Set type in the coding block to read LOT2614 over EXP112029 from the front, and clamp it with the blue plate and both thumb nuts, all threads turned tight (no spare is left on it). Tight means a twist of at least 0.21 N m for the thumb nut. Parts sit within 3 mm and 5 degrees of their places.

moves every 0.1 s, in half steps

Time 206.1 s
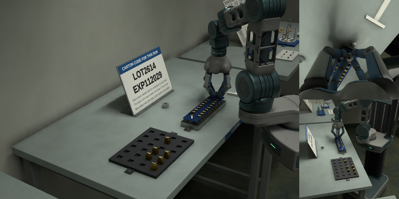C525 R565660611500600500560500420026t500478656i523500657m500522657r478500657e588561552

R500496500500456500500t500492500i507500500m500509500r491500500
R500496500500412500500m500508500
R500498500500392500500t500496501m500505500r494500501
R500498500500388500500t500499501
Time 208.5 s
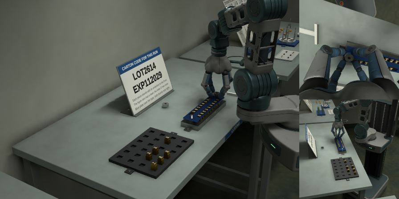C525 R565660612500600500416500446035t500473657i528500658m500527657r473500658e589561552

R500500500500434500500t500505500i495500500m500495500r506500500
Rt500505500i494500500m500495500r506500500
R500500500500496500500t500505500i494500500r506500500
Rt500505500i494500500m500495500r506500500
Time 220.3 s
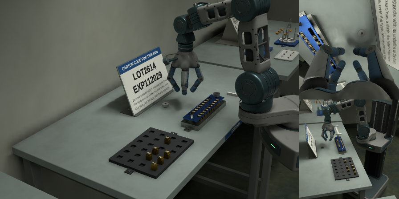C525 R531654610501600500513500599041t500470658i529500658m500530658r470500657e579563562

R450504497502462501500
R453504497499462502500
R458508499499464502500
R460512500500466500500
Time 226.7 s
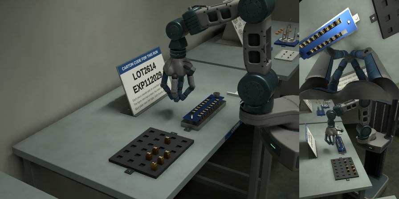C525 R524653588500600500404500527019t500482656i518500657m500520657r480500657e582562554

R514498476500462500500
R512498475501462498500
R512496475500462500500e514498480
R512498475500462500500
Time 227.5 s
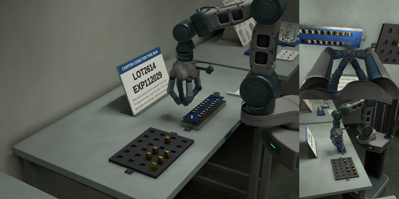C525 R529652577500600500405500470019t500482656i518500657m500520657r480500657e590561548

R514498476498462499500
R514498476498462499500
R512498475500462500500
R512498475500462500500t500526484i459501467
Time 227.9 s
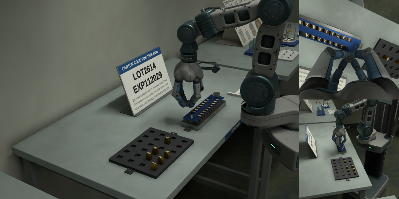C525 R532651572500600500417500445019t500482656i518500657m500520657r480500657e595562546

R512498475500462500500
R512498477500462500500
R510498480501470498500
R506498487500478500500
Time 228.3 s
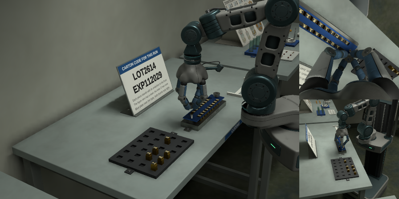C525 R535651567500600500434500425019t500482656i518500657m500520657r480500657e599562545

R503498495
hold
hold
R500500500
hold
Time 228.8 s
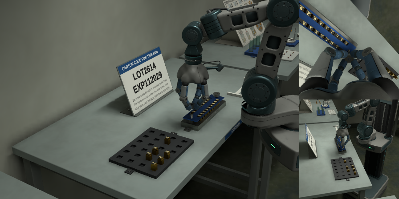C525 R535651566500600500438500422019t500482656i518500657m500520657r480500657e600562545

hold
Ri459501467m500458467r540501469
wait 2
R502506501500498500500
R504514502
R502518501
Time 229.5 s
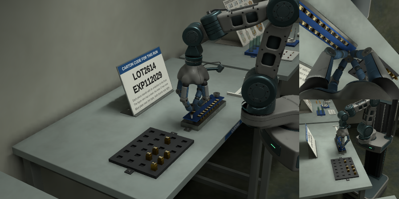C525 R535652567500600500438500421019t500482656i518500657m500520657r480500656e600562545

R502520501
R500520500
R500516500
R500512500
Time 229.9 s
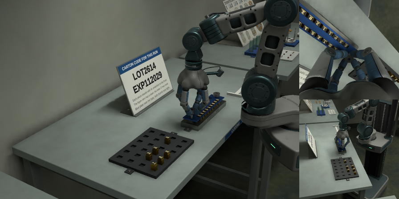C525 R535656567500600500438500421019t500482656i518500657m500520657r480500656e598562545

R500508500
R500506500
R500506500
hold
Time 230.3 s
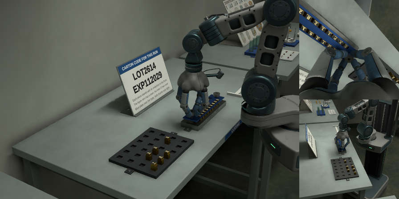C525 R535658567500600500438500421019t500482656i518500657m500520657r480500656e597562546

R500504500
Rt500526485i459501467r540501469
hold
hold
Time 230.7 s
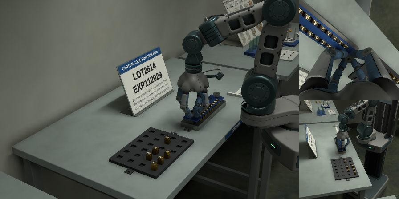C525 R535659567500600500438500421019t500482657i518500657m500520657r480500656e597562546

R500502500
R500506500
R500508500
R498506499500508500500
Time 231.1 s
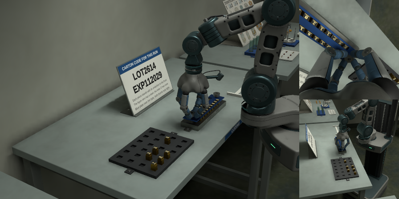C525 R535660567500600500438500421019t500482657i518500657m500519657r480500656e596562546

R500504500500546500500
R500504500500588500500
R500504500500608500500
R500504500500612500500
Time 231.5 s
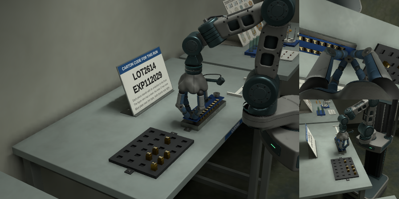C525 R535660567499600500407499462019t500482657i518500657m500519657r480500656e596561544

R500504500498614499500
R500504500498616499500
R500504500500614500500
R500504500500614500500
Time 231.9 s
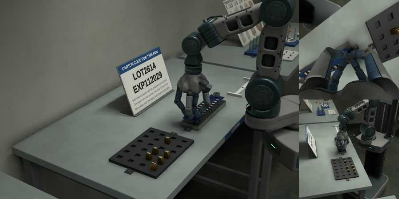C525 R535660566499600500409500542019t500482657i518500657m500519657r480500656e594561541

R502504501500614500500
R502504501498614499500
R502504501498614499500
R502504501500614500500
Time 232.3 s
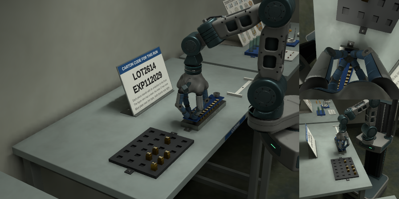C525 R535660566500600500469500595019t500482657i518500657m500519657r481500656e593561540

R502504501500614500500
R502504501500614500500
R503504499498614499500
R503504499498614499500
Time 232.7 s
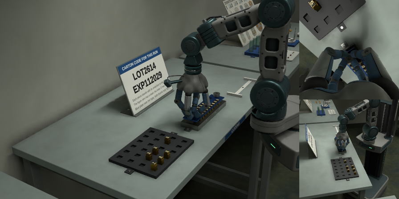C525 R535660567500600500549500587019t500482657i518500657m500519657r480500656e593561538

R503504499500614500500
R503504499500614500500
R503504499500614500500
R503504499498606499500
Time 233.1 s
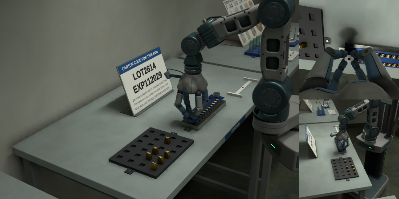C525 R535660567500600500597500524019t500482657i518500657m500519657r480500656e592561538

R503504499498568499500
R503504499500526500500
R503504499500506500500
hold
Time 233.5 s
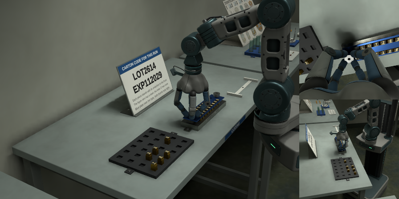C525 R535660567499600500600501493019t500481657i518500657m500519657r480500656e592561537

hold
R501502498t500520489i467501477m500467478r532501478
Rt500507497i488500494m500488494r512500494
Rt500499500i501500500m500501500r499500500
R503500499500492500500t500497500i503500500m500503500r497500500
R503500499500456500500t500495500i505500500m500505500r495500500
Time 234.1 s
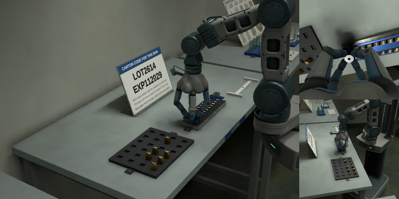C525 R535660567499600500600501495024t500479657i521500658m500522657r478500657e592561537

R501498498501418498500t500490500i510500500m500509500r490500500
R501496498501398498500t500490500i511500499
R500496500500392500500t500493500i507500500m500505500r495500501
R500496500500392500500t500498500i502500500
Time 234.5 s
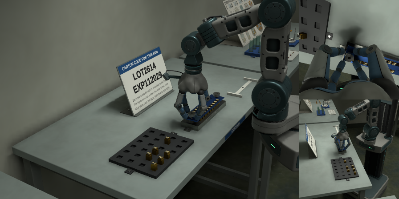C525 R535659566500600500581500559042t500469657i531500657m500530657r470500657e593561538

R500496500500392500500t500501500
R500498500500394500500e500500500
R500498500500394500500
R500498500500392500500
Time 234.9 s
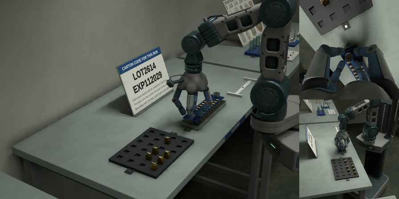C525 R535659566500600500516500599041t500470657i530500657m500530657r470500658e594561538

R500500500501392498500
R499500502501394498500
R500500500500394500500
R500500500500392500500
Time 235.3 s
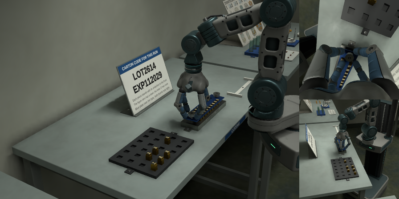C525 R535659566500600500441500581041t500470657i530500657m500530657r470500658e594561540

R499500502500392500500
R500500500500394500500
R500500500500394500500
R500500500501394498500e501500507
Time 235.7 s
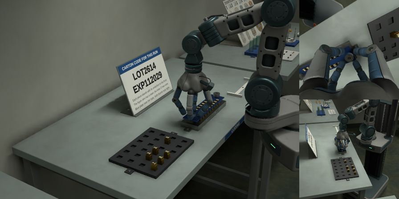C525 R535658566499600500401499516041t500470657i530500657m500530657r470500658e596561542

R500500500501394498500
R500500500500392500500
R502500501500392500500
R499500502500394500500
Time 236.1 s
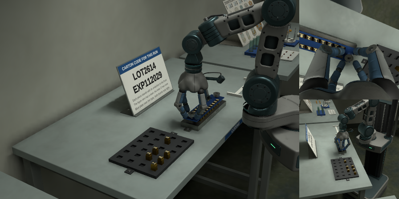C525 R535659567500600500419500441041t500470657i530500657m500530657r470500658e596562544

R500500500500394500500
R500502500500392500500
R500504500500392500500e504502515
R500504500500394500500
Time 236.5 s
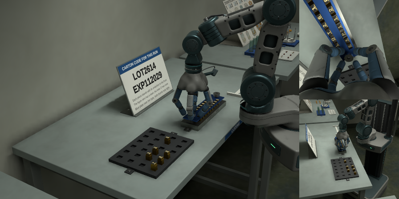C525 R535659567500600500484500401041t500470657i530500657m500530657r470500658e597562548

R498502499502394501500t500504500i495500500m500496500r506500500
R500500500502394501500
R500500500500400500500t500504500i495500500m500496500
R500500500500436500500t500504500i495500500m500496500r506500500
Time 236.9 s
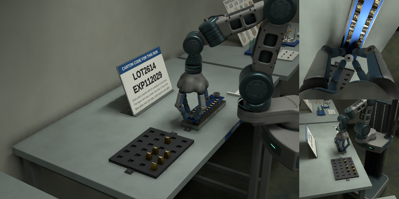C525 R535659566500600500557500418034t500473657i526500657m500526657r475500658e599562553

R500500500500476500500t500504500i495500500m500496500r506500500
Rt500504500i495500500m500496500r506500500
R500500500t500504500i495500500m500496500r506500500
Rt500505500i499500500m500496500r501500499
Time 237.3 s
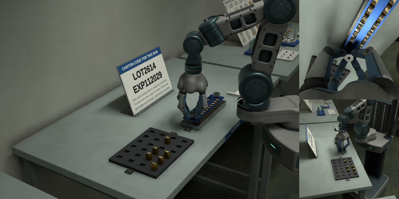C525 R535659566500600500566500424026t500478657i522500658m500522657r479500658e599562554

R500500500500508500500t500499500m500496500r500500499
R500500500500546500500i500500499m500495500
R500502500500586500500t500511494i482500491m500485492r520500491
R500500500500606500500t500523488i467500480m500470481r535500479e490496471
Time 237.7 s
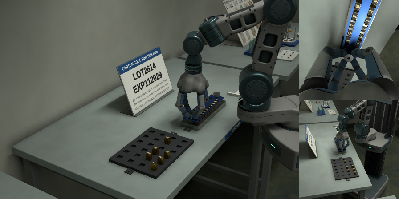C525 R535659566500600500539500408023t500478657i521500657m500519658r479500658e598562552

R499500502500610500500t500531482i457500469m500460468r545500467
R502500501500610500500t500529482
R502500501500610500500
R502500501500610500500t500528483
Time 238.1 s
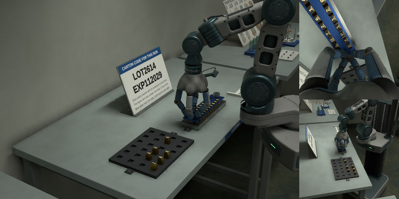C525 R535660566500600500460500408019t500480656i519500657m500518657r481500657e597562547

R502498501498610499500
R502498501498610499500
R502500501500610500500
R503500499500610500500
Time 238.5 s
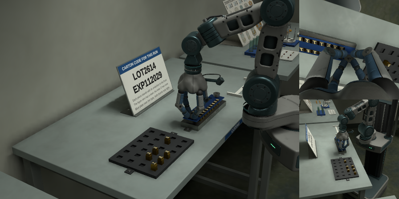C525 R535660567499600500406500465019t500480656i519500657m500518657r481500657e595561544

R503498499498610499500
R503500499498610499500
R503500499500610500500
R503500499500610500500
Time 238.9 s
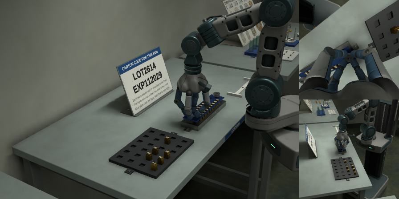C525 R535660567500600500410499543019t500480656i519500657m500518657r481500657e594561541

R503500499498610499500
R503500499498608499500
R503500499500608500500
R503500499500610500500
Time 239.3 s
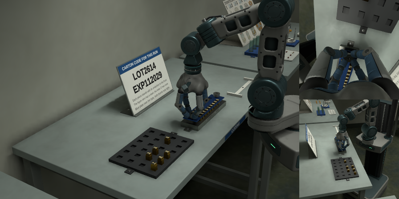C525 R535660567500600500468500595019t500480656i519500657m500518657r481500657e593561540

R501500498500610500500
R501500498499610502500i459501469m500461470r543501466
R501500498499610502500
R501500498500610500500
